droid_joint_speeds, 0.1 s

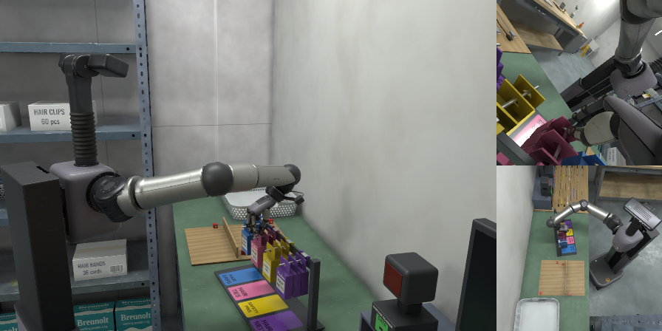R joints 119 53 47 69 -47 -116 -149, 425 -337 203, -7 2 -100, -93 37 8, 0, tips 13 33 104, 21 44 106, 5 44 105, -9 36 48. Torso joints 822. Base. Camera -377 -1172 721, 65 71 -26, 74 -67 1

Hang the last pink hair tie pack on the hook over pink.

[0.00, 0.00, 0.00, 0.00, 0.00, 0.00, 0.00, 1.00, 0.000, 0.000, 0.000, 0.000, 0.000, 0.000, 0.000, 0.000, 0.000, 0.000, 0.000, 0.000, 0.000, 0.000, 0.000, 0.00]
